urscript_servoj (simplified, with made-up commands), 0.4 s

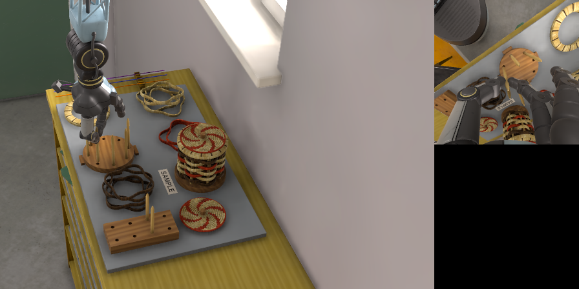R joints -6 59 6 124 10 -7 -49, 536 113 140, 6 7 -100, 67 74 10, 1, tips 0 -13 175, 30 97 176, 0 11 178, -30 95 176. Torso joints 857. Base. Camera 119 -1235 1315, 38 66 -65, 89 -45 7
servoj([-0.1044, 1.0313, 0.0995, 2.1670, 0.1749, -0.1283, -0.8546])
rq_move(254)
set_thumb([0.000, -0.013, 0.175])
set_index([0.030, 0.097, 0.176])
set_middle([0.000, 0.011, 0.178])
set_ring([-0.030, 0.095, 0.176])
set_torso([0.857])
set_base([0.000, 0.000, 0.0000])

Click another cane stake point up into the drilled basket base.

servoj([-0.1063, 1.0451, 0.1002, 2.1610, 0.1743, -0.1361, -0.8530])
rq_move(255)
set_thumb([0.000, 0.006, 0.165])
set_middle([0.000, -0.021, 0.160])
set_base([0.000, 0.000, -0.0002])
